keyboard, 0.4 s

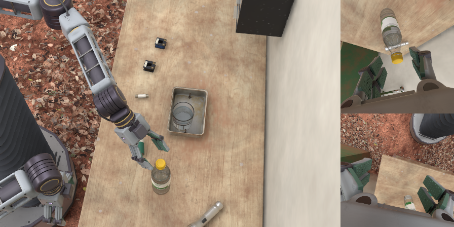R -305 1287 414, 0 100 0, 12 0 99, 112. L -41 1295 565, 53 74 -41, 62 -1 79, 66. Camera 1528, 1 88 48, 100 -1 0

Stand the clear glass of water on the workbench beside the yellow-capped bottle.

L> d4 f2 w66 i1 q4 j1 z40
